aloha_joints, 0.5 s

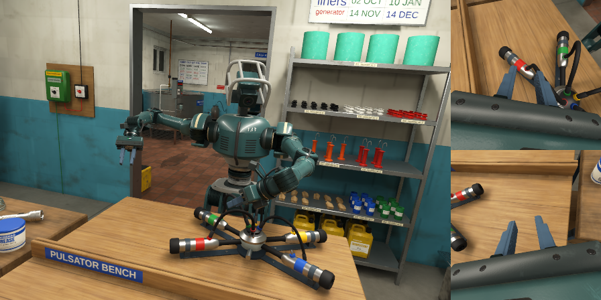R joints 72 110 -69 122 -77 46 -8, 404 -428 260, 67 23 -71, 33 -94 0, 32. L joints 86 18 -79 35 -48 95 -102, 586 88 238, -28 -74 -62, -87 46 -16, 32. Torso joints 474. Base. Camera 1449 230 633, -95 -21 -24, -23 97 8
[1.509, 0.319, -1.379, 0.615, -0.836, 1.659, -1.787, 0.29, 1.253, 1.917, -1.196, 2.134, -1.345, 0.797, -0.140, 0.29, 0.474, 0.000, 0.000, 0.000]

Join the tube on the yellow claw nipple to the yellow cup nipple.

[1.528, 0.753, -1.440, 1.380, -0.807, 1.376, -1.326, 0.29, 1.251, 1.918, -1.202, 2.135, -1.348, 0.790, -0.141, 0.29, 0.476, 0.000, 0.000, 0.000]
